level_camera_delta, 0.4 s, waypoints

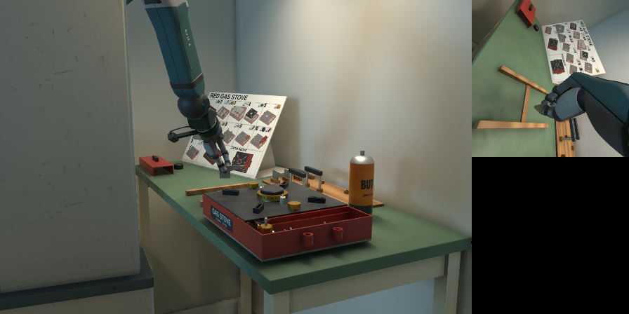R -39 289 1326, 34 94 6, 10 -10 99, 0, tips 13 39 124, 23 52 125, 4 56 126. Base. Camera 383, 0 19 98, 100 1 0

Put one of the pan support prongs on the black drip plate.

R506478432500510502501t507523490i497486494m500490495 B500500500
